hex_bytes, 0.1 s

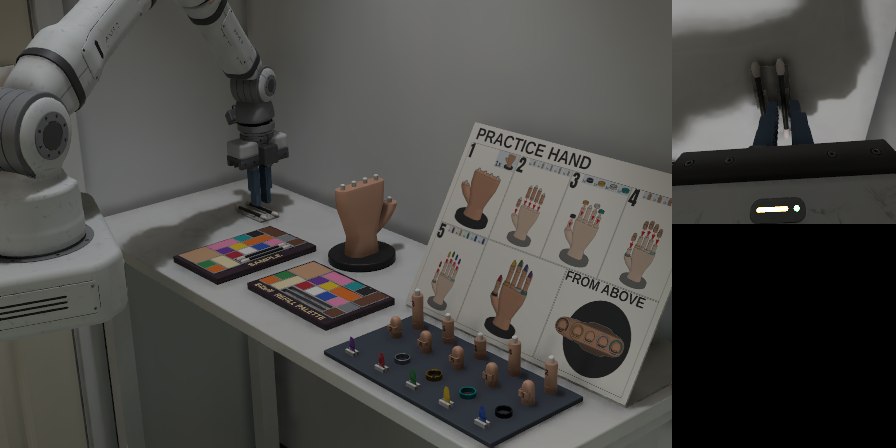R -171 706 2016, 0 100 0, 77 0 64, 13. Base. Camera 737, -1 35 93, 100 4 0

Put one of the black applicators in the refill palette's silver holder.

80080182C800800800E26800800800
